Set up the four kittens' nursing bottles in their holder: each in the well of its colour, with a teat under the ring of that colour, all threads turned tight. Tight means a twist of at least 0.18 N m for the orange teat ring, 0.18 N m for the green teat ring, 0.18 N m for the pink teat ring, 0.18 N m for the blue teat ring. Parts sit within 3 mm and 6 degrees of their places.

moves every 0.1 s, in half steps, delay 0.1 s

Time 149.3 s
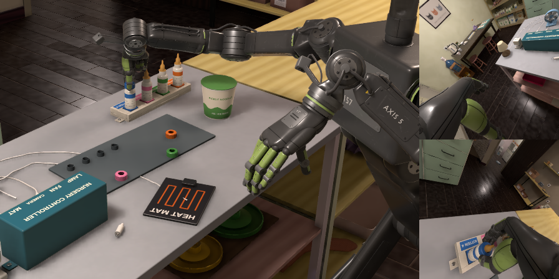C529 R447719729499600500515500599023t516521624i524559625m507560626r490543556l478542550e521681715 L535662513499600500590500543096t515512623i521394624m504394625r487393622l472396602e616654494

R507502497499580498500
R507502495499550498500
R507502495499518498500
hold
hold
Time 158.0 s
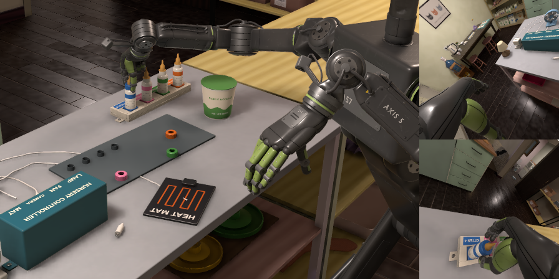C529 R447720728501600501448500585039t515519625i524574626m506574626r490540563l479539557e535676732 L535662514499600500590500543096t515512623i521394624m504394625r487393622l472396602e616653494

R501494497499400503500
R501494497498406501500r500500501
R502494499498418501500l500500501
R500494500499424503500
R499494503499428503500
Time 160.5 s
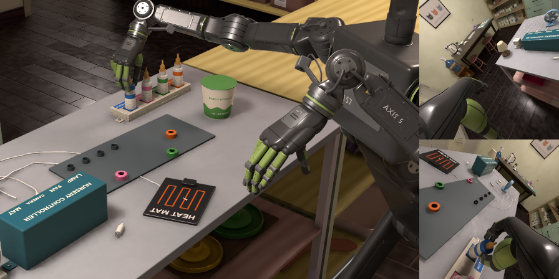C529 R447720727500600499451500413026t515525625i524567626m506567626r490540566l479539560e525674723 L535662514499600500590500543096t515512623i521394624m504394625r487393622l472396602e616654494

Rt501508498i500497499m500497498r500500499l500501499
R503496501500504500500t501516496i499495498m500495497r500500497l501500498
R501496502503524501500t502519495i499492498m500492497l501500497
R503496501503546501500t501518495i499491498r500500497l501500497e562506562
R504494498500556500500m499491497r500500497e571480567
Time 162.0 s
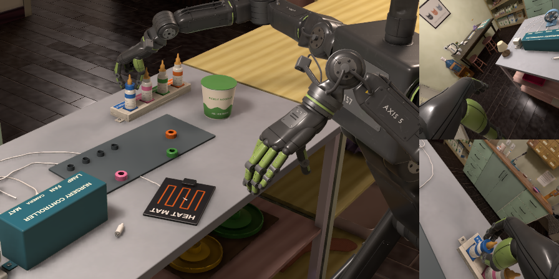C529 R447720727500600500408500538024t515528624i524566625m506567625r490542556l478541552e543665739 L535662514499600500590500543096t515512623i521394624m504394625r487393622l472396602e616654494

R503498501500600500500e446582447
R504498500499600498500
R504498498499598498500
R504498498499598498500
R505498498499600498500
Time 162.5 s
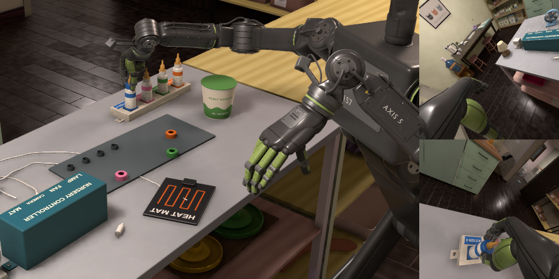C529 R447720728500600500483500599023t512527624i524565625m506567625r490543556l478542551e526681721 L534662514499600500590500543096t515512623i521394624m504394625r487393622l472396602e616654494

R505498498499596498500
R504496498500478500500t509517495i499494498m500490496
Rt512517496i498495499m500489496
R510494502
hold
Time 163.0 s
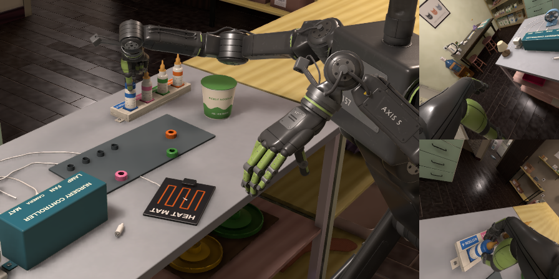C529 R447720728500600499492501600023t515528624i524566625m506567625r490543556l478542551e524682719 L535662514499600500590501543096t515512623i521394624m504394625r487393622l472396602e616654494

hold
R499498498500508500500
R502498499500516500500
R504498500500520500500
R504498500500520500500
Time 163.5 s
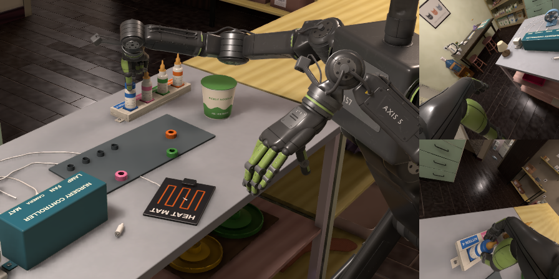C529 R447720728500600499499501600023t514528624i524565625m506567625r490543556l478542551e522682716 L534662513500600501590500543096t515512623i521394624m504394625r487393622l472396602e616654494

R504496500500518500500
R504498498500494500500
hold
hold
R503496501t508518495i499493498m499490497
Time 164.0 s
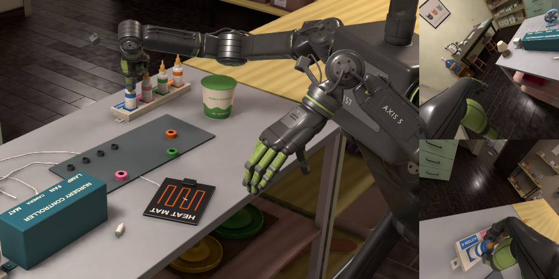C529 R447720728500600499502501600023t513527624i524565625m506567625r490543556l478542551e522683716 L535662514499600500590500543096t515512623i521394624m504394625r487393622l472396602e616654494

hold
R502496499500504500500
R504496498500506500500
R504498500500508500500
Rt509518495i498493498
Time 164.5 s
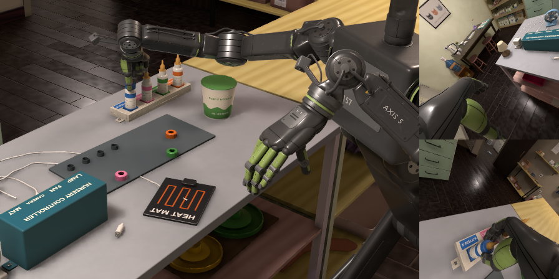C529 R447720728500600499504501600023t513527624i524565625m506567626r490543556l478542551e521682715 L535662513499600500590500543096t515512623i521394624m504394625r487393622l472396602e616654494

hold
hold
R502496499t506511498i499496499m500494498
R502494499t501502500i500499500m500499500
R504494500t500498500i500502500m500502500
R504492500500500500500t500497500i500504500m500504500
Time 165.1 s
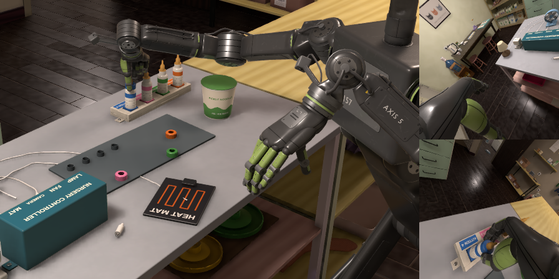C529 R447720728500600499506501600026t512526625i524565625m506568626r490543556l478542551e521682715 L535662514499600500590500543096t515512623i521394624m504394625r487393622l472396602e616654494

R504492498500490500500t501493500i500508500m500507500r500499501l500499501
R502492499501472502500t502491500i500510500m500508500r500499502
R503494501501440502500t502494500m500505499r500498506l501498505
R503494501501408502500r500499504l501499504
R503492501501394502500r500497504l501498504e577454591
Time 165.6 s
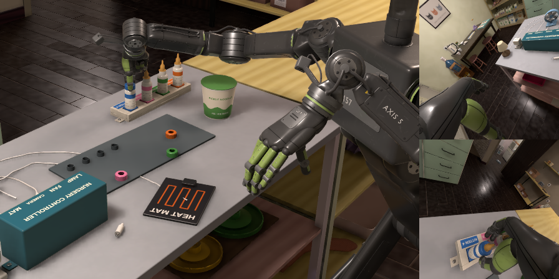C529 R447719728500600499473501596043t514518625i524576625m506576625r490541560l478540554e530681726 L534662513500600501590500543096t515512623i521394624m504394625r487393622l472396602e616654494

R504488498501398502500r500499505l500500504
R503476497501436502500l500500504
R502460495500474500500
R500436496500486500500r500500502
R505420496500482500500r500500501
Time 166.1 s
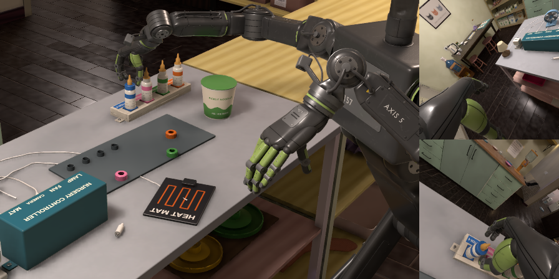C529 R447711728500600500422500562044t515517624i524576625m506576625r490540566l478539559e540670737 L535662513500600500590500543096t515512623i521394624m504394625r487393622l472396602e616654494

R524428481500478500500
R544452461501478502500
R556492444501478502500
R562528433500476500500
R565546430497478499500
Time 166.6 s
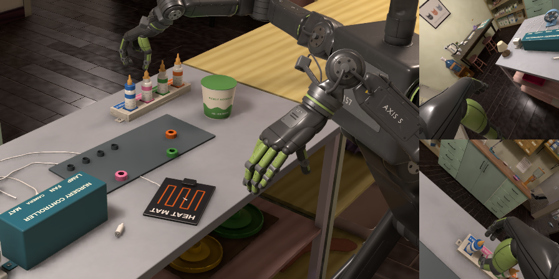C529 R456702719499600501411499546044t515517624i524576625m506576625r490540566l478539560e548649742 L535662514499600500590500543096t515512623i521394624m504394625r487393622l472396602e616654494

R566548431497478499500
R567546433499478498500
R567546433499478498500
R563550435498478501500
R556558443500476500500
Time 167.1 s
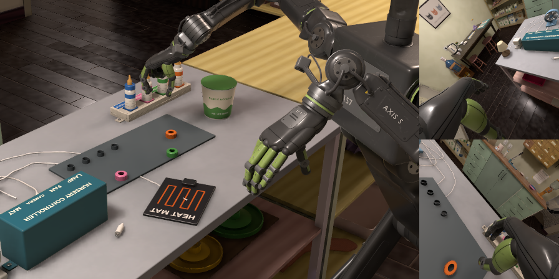C529 R474715700500600500403500526044t515517624i524576625m506576625r490540566l478539560e552641742 L535662514500600500590500543096t515512623i521394624m504394625r487393622l472396602e616654494

R538564462500476500500
R520564480500478500500
R508552492499482498500
R502534499500488500500
R503516501
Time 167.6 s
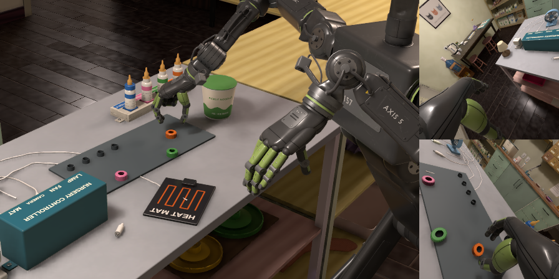C529 R480731692500600500400500507044t515517624i524576625m506576625r490540566l478539560e549647743 L535662513499600500590500543096t515512623i521394624m504394625r487393622l472396602e616654494

hold
hold
hold
hold
hold
R501496502
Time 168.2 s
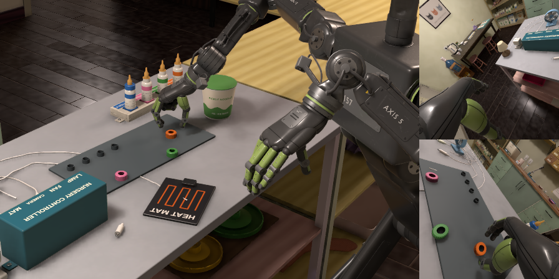C529 R480733693500600500400500506044t515517624i524576625m506576625r490540566l478539560e549647743 L535662513499600500590500543096t515512623i521394624m504394625r487393622l472396602e616654494

R500496500
R500496500
hold
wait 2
R502506499t501504500i499499500m500499500
R501516497t501509499i499496500m500497500r500500498l501500498
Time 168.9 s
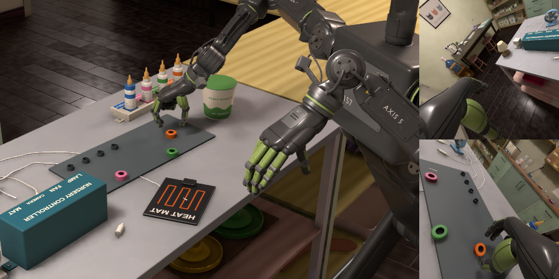C529 R480733693500600500400500506044t515517624i524576625m506576625r490540566l478539560e549647743 L535662513499600500590500543096t515512623i521394624m504394625r487393622l472396602e616654494

R503526497t501504499i500498500m500499500r500500499l501500500
R501530497t500498500r500500501
R502524499r500500501l500500501
R502514499
hold
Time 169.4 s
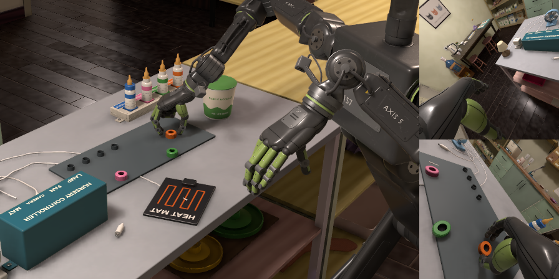C529 R480740692500600500400500506040t515520624i524574625m506575625r490540566l479539559e547653742 L535662514499600500590500543096t515512623i521394624m504394625r487393622l472396602e616654494

hold
hold
R502498499500496500500t500505500i500496500m501496500
R502498499500494500500
R503498501t500505500i500496500m500496500
Rt500504500i500496500m500496500
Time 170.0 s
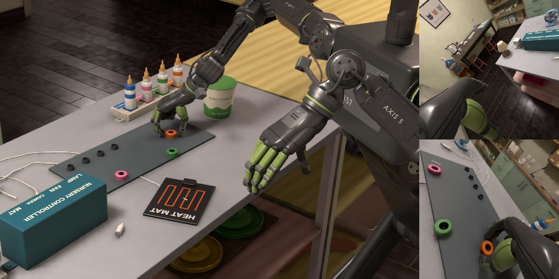C529 R480740692500600500400500503033t515523624i524571625m507571625r490540566l479539560e548652742 L535662513499600500590500543096t515512623i521394624m504394625r487393622l472396602e616654494

Rt500504500i500496500m500496500
Rt500504500i500496500m500496500
Rt500501500i500496500m500498500
Rt500499500i500495500m500501500
Rt500505499i499499500m500498500
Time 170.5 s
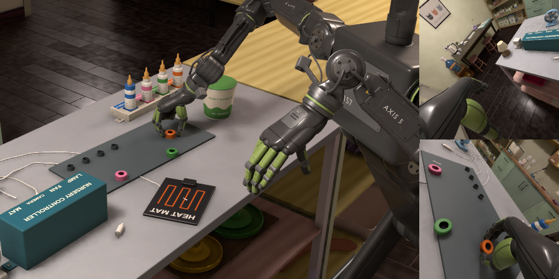C529 R480740692500600500400500503026t515525625i524566625m506568625r490540566l479539560e548652742 L535662513499600500590500543096t515512623i521394624m504394625r487393622l472396602e616654494

Rt501513497i499497499m500495498r500501498l500500498
Rt501515496m500494498r500500497
R503494501t501511497m500495498r500500497l501500497
R502480505500502500500t501511497i499495498r500500497
R500464515500504500500i499494498m499494498r500500497l501501498
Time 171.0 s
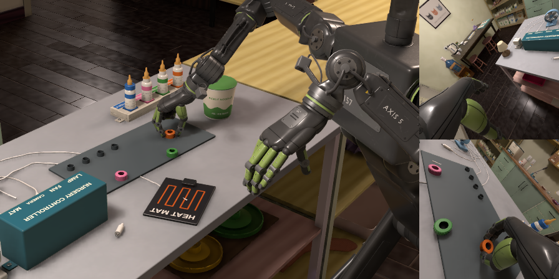C529 R480739693500600500400500504024t516528624i524567625m507568625r490540563l479539557e548651742 L535662514499600500590500543096t515512623i521394624m504394625r487393622l472396602e616654494

R502452539500494500500r500500497l500500498
R503446562500480500500t500511497r500500497l500500498
R505446581500474500500t500513497i499494499m500493498l500500498
R505448592498472501500i499493499r500501497l500501498
R505450596498472501500t501514496i499493498l500501498
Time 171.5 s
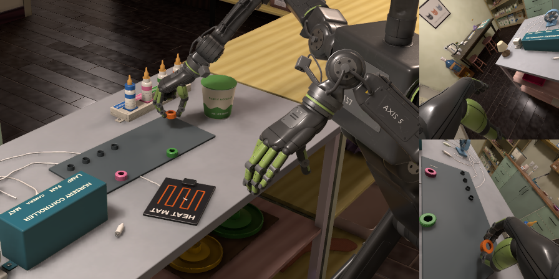C529 R480727708500600500401501490024t515528624i524566625m506568625r490540559l479540554e555626738 L535662514499600500590500543096t515512623i521394624m504394625r487393622l472396602e616654494

R501450596501474502500t501516496i499492498m500492497l500501498e455392408
R498450590501472502500r499501499
R502452589498472501500r499501499l500501499
R506452592498472501500
R507452595500472500500
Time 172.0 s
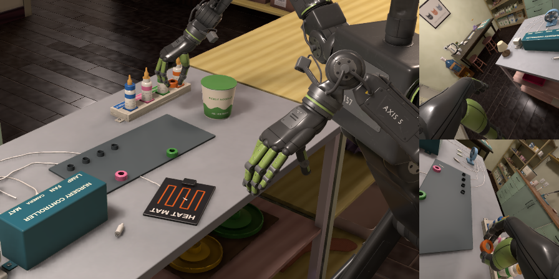C529 R480713736499600500407500462023t515528624i524566625m506567625r490542557l478542551e545610722 L534663513500600501590500543096t515512623i521394624m504394625r487393622l472396602e616654494

R507454595500472500500r500502499
R504456594500472500500
R504456594500472500500
R504460592500474500500
R503476577500476500500
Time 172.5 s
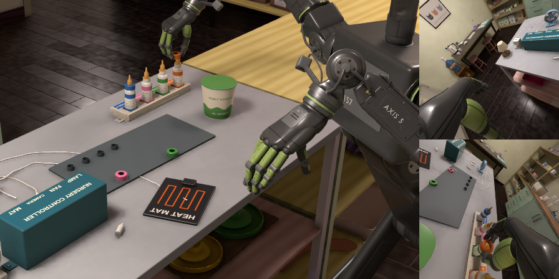C529 R481703760500600500419500442023t515528624i524566625m506567625r490543556l478542551e542622730 L535662514499600500590500543096t515512623i521394624m504394625r487393622l472396602e616654494

R503494562500476500500
R503508542502480499500
R503520523503486501500
R502516505501490502500
hold
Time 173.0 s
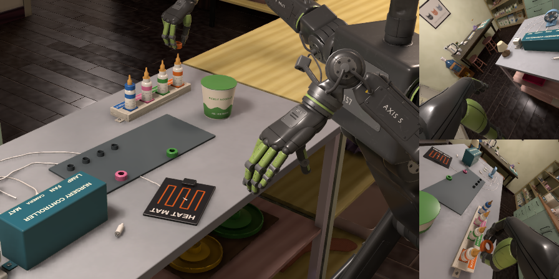C529 R481705773500600500430500428023t515528624i524566625m506567625r490543556l478542551e540641736 L535662514499600500590500543096t515512623i521394624m504394625r487393622l472396602e616654494

hold
hold
hold
hold
R504498498
hold
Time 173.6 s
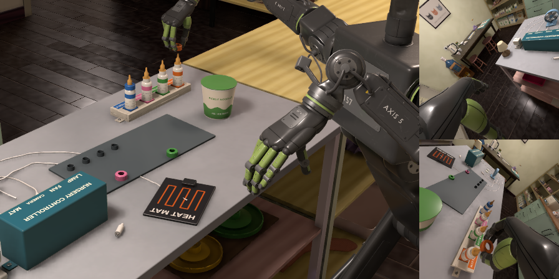C529 R481705773500600500431500427023t515528624i524566625m506567625r490543556l478542551e540642736 L535662514499600500590500543096t515512623i521394624m504394625r487393622l472396602e616654494

hold
R504498498
R509508500
R512520501
R509532500
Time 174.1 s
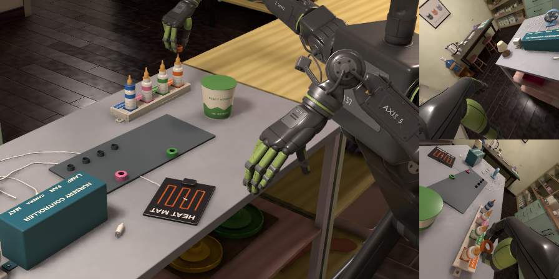C529 R483708773500600500431500427023t515528624i524566625m506567625r490543556l478542551e541642737 L535662514499600500590500543096t515512623i521394624m504394625r487393622l472396602e616654494

R504540498
R502536499
R502524499
R504518498
R504514498
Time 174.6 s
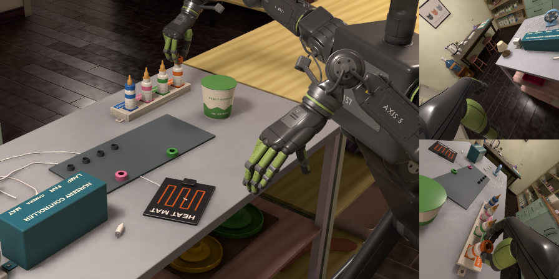C529 R483717773500600500431500427023t515528624i524566625m506567625r490543556l478542551e541648738 L535662514499600500590500543096t515512623i521394624m504394625r487393622l472396602e616654494

R504512498
R504510498
hold
hold
hold
hold
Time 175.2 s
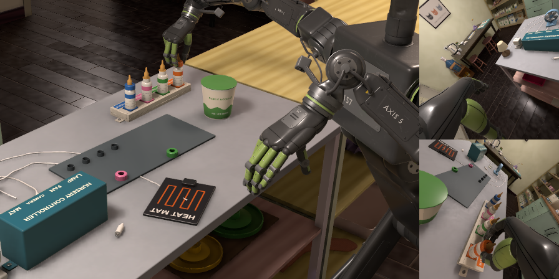C529 R483719773500600500431500427023t515528624i524566625m506567625r490543556l478542551e541649738 L535662513499600500590500543096t515512623i521394624m504394625r487393622l472396602e616654494

R501500497500514500500
R501500497500528500500e497448488
R504498498500548500500
R503498501500570500500
R503498501500584500500
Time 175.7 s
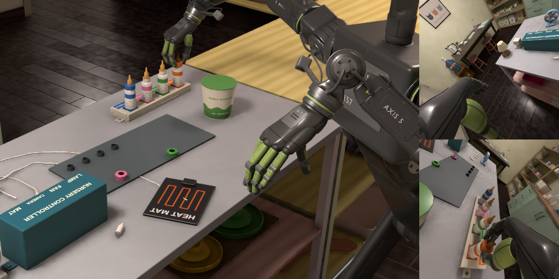C529 R482719773500600500407500463023t515528624i524566625m506567625r490543556l478542551e541634735 L535662513499600500590500543096t515512623i521394624m504394625r487393622l472396602e616654494

R504498500500596500500
R504498500500604500500e497428460
R504500500500606500500
R504500498500600500500
R504500498500582500500
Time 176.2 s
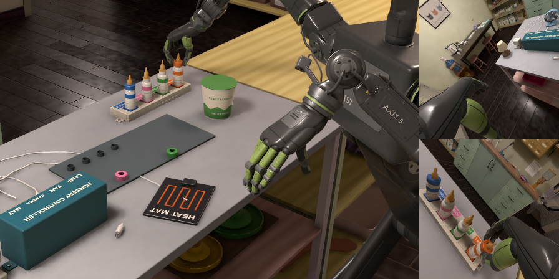C529 R482719773499600500415500553023t515528624i524566625m506567625r490543556l478542551e541617725 L535662513499600500590500543096t515512623i521394624m504394625r487393622l472396602e616654494

R504500498499564498500
R503498501499556498500
R502498499500552500500e415514411
R498500496500546500500e412532401
R498500496500542500500
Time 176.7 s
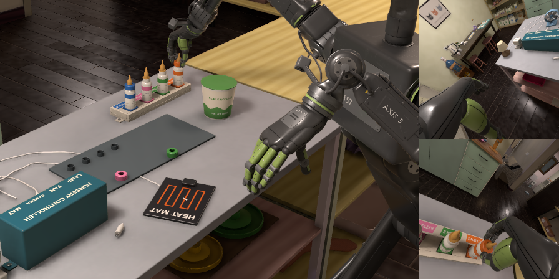C529 R482719773500600500447500585023t515528624i524566625m506567625r490543556l478542551e523618705 L534662514499600500590500543096t515512623i521394624m504394625r487393622l472396602e616654495

R501500497500540500500
R504500498498540501500e449556429
R504500500498530501500e477530468
hold
hold
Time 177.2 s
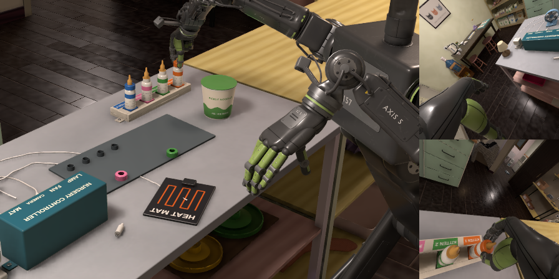C529 R482719773500600500473500596023t515528624i524566625m506567625r490543556l478542551e512629690 L535662513499600500590500543096t515512623i521394624m504394625r487393622l472396602e616654494

hold
hold
R502500499500496500500t501511497i499494498m500494498
R503500501500492500500t500504499i500498499m500498499
R503498503500490500500t500499500i500501500m500501500
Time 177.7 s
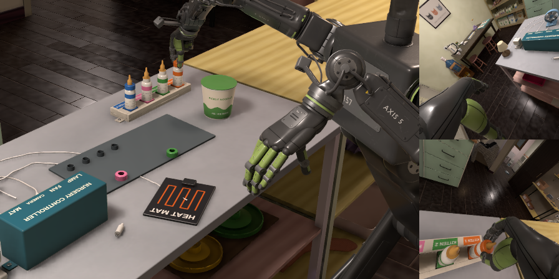C529 R482719773500600500469500595025t515527624i524566625m506568625r490543556l478542551e512628691 L535662513499600501590500543096t515512623i521394624m504394625r487393622l472396602e616654494

R503498503500486500500t500497500i500503500m500503500
R503498503500472500500t500495500i500505500m500505500
R503496503500456500500t500493500i500507500m500507500r500498503l501498502
R505496502500448500500t500495500i500505500m500504500r500499503l501498503
R504498500500444500500m500501500r500498506l501498506
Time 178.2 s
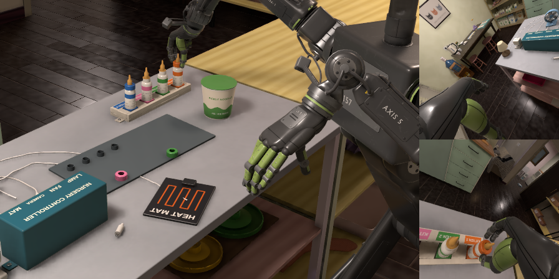C529 R482719773501600500442500582038t515521624i524573625m506575625r490542558l479540553e529616712 L535662514499600501590500543096t515512623i521394624m504394625r487393622l472396602e616654494

R503498501501436502500r500499503l500499505
R500498500501428502500
R501498497501422502500r500500502l500500502
R501496497501410502500l500500502
R501496497500398500500r500500502
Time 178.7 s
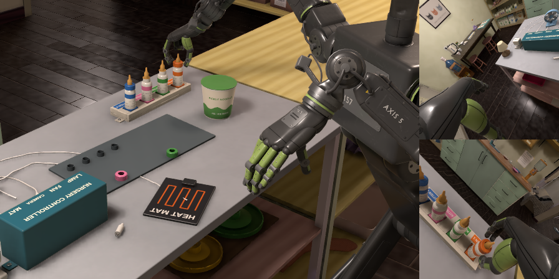C529 R482719773500600500401500514039t515520624i524574625m506574625r490541563l478539559e551622735 L535662514499600501590500543096t515512623i521394624m504394625r487393622l472396602e616654494

R502498499502392499500r500500502
R503498497503400501500r500500502
R505498496501424502500
R503494497500446500500r500499501
R503494497500454500500r500499501
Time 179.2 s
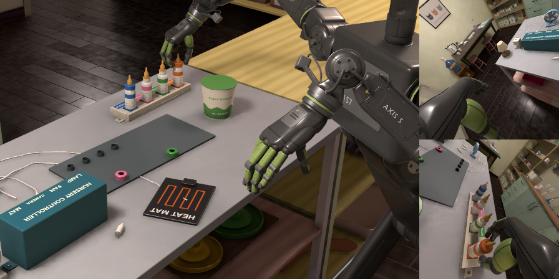C529 R482719773500600501415500447039t515520624i524574625m506574625r490541565l478539559e550640741 L535662514499600500590500543096t515512623i521394624m504394625r487393622l472396602e616654494

R502496495500454500500
R505498498500464500500
hold
hold
hold
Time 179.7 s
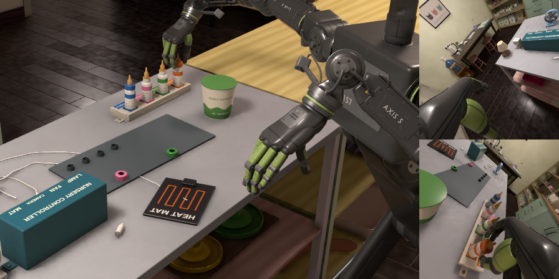C529 R482719773500600500431500428039t515520624i524574625m506574625r490540566l478539559e546652742 L534662514500600500590500543096t515512623i521394624m504394625r487393622l472396602e616654494

hold
R504498498
R503498497t500505500i500496500m500496500
R500498496
R500496496t500505500i500496500m500496500
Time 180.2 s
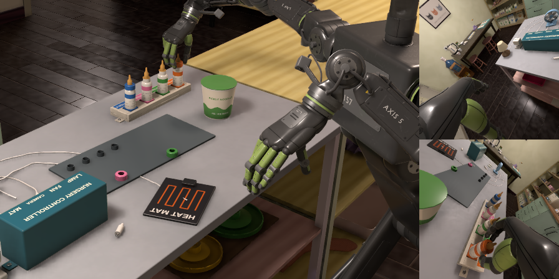C529 R482719772500600500431500428031t515524624i524570625m506570625r490540566l478539559e546651742 L535662514499600500590500543096t515512623i521394624m504394625r487393622l472396602e616654494

Rt500504500i500496500m500496500
Rt500504500i500496500m500496500
Rt500504500i500496500m500496500
Rt500499500i500496500m500501500
Rt500503499i499500500m500499500
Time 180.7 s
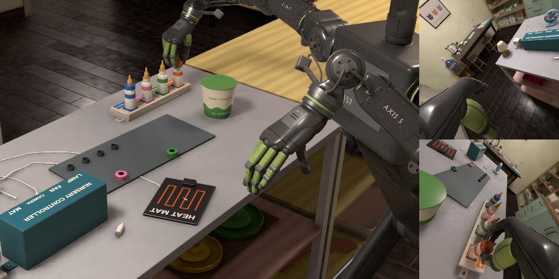C529 R482719772500600500431500428026t515525625i524566625m506568625r490540566l478539559e546651742 L535662514499600500590500543096t515512623i521394624m504394625r487393622l472396602e616654494

R501496497500508500500t501510497i499498499m500496498r500500499l501500499
R501496497500526500500t501515496i499496498m500494498r500500497l501500497
R503496501498540501500t501512497
R506496504498546501500i499494499r500500497
R505496502500554500500i499495499r500500497l501501498
